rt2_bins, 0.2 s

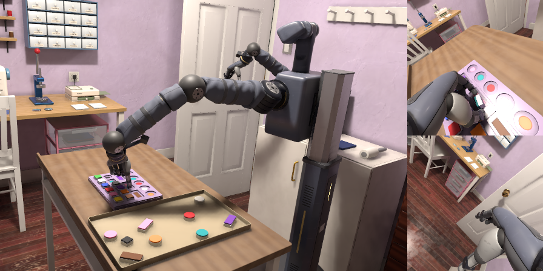R 540 -184 313, 0 0 -100, 100 0 0, 96, tips 15 -12 123, 21 106 124, 4 106 125, -13 107 122, -28 104 102. L 326 669 41, -14 -21 -97, -89 46 3, 21, tips 15 -21 125, 16 -72 125, 6 -44 75, -10 -40 66, -21 -39 59. Camera -648 1389 616, 63 -72 -30, -74 -67 8

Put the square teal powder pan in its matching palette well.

0 128 128 128 128 128 128 0 128 128 128 128 128 128 128 128 128 128 128 128 128 128 128 128 128 128 128 128 128 215 128 124 129 127 130 128 128 128 128 128 128 128 128 128 128
